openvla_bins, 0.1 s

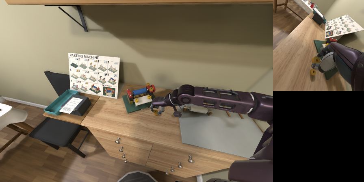R 109 116 515, -1 72 70, -88 -33 33, 11, tips 16 23 104, 14 54 105, 5 38 53, -9 36 47, -18 35 43. Base. Camera 523, 0 -73 -68

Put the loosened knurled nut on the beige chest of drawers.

128 137 136 128 128 128 0 128 128 128 128 128 128 128 128 128 128 128 128 128 128 128 128 128 128
